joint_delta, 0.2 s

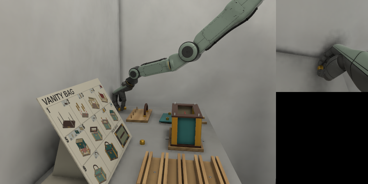R joints 3 42 35 -9 -40 15, 823 -41 26, 0 0 -100, 98 -22 0, 14, tips 19 39 148, 31 71 150, 8 73 149, -13 49 76. Torso joints 758. Base. Camera 122 1089 373, 44 -88 -18, -89 -45 -1

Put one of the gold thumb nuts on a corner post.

R503462610530431453487t502512497i499493498m499495498r500500497 B500500500
